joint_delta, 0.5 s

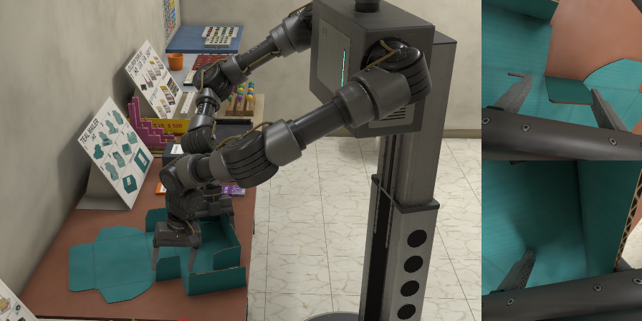R joints 60 16 -102 82 -47 -15 56, 445 -35 17, -1 34 -94, -100 -3 0, 86. L joints 68 7 -104 61 -57 -21 54, 587 100 45, 21 0 -98, 98 3 21, 86. Torso joints 869. Camera 680 1389 1006, -19 -87 -45, -98 22 -1

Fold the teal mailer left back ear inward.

R496489498465494531490501 L521523533591412506570499 T499
